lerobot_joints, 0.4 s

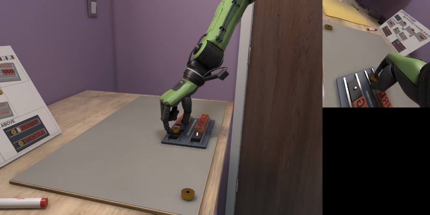R joints -51 66 109 -28 75, 279 -432 43, -1 -1 -100, 98 -22 -1, 12, tips 15 28 125, 15 67 126, 6 43 73, -10 40 66. Torso joints 887. Base. Camera 711 135 320, -53 -79 -29, -83 56 0
{"j1.pos": -50.8, "j2.pos": 65.7, "j3.pos": 108.9, "j4.pos": -27.8, "j5.pos": 75.3, "grip.pos": 13, "thumb_x.pos": 14.7, "thumb_y.pos": 27.9, "thumb_z.pos": 124.6, "index_x.pos": 15.2, "index_y.pos": 67.1, "index_z.pos": 125.5, "middle_x.pos": 5.9, "middle_y.pos": 42.8, "middle_z.pos": 73.4, "ring_x.pos": -9.8, "ring_y.pos": 40.1, "ring_z.pos": 65.6, "t1.pos": 887.0, "forward.pos": 0.0, "left.pos": 0.0, "turn_left.pos": 0.0}

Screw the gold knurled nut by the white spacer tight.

{"j1.pos": -46.4, "j2.pos": 59.1, "j3.pos": 112.6, "j4.pos": -43.0, "j5.pos": 81.7, "grip.pos": 0, "thumb_x.pos": 15.9, "thumb_y.pos": 38.1, "thumb_z.pos": 121.6, "index_x.pos": 16.2, "index_y.pos": 56.4, "index_z.pos": 122.6, "middle_x.pos": 6.4, "middle_y.pos": 42.9, "middle_z.pos": 71.0, "ring_x.pos": -9.8, "ring_y.pos": 40.1, "ring_z.pos": 62.7, "t1.pos": 887.0, "forward.pos": 0.0, "left.pos": 0.0, "turn_left.pos": 0.0}
